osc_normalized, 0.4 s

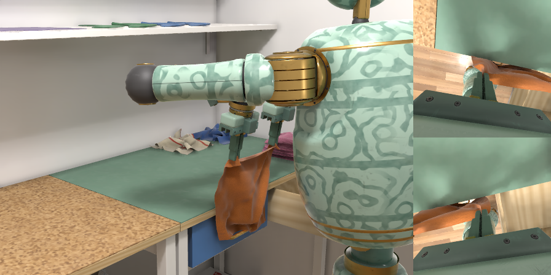R 392 -62 943, 17 3 -99, 18 -98 0, 2. L 352 130 942, 16 3 -99, 17 -99 -1, 3. Base. Camera -598 1001 1312, 75 -61 -24, -63 -78 0

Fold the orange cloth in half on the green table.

[0.203, 0.033, -0.150, 0.006, -0.005, 0.001, 0.93, 0.208, 0.038, -0.154, -0.001, -0.014, 0.000, 0.91, 0.000, 0.000, 0.000]
